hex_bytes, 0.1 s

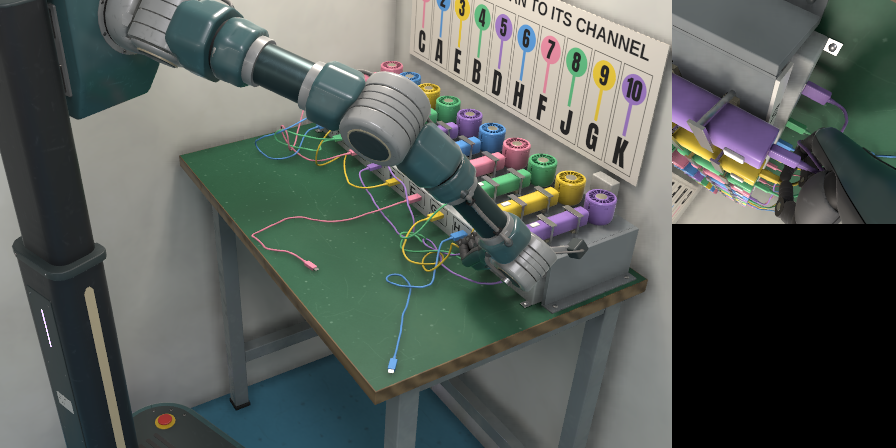R 253 773 1191, -20 -20 96, -5 98 20, 0, tips 15 41 107, 18 55 110, 7 45 63, -10 44 55, -22 42 51. Base. Camera 892, 0 55 83, 100 0 0

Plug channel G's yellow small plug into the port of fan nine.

7E3807800800800800FFF800800800800800800800800800800800800800800800800800800
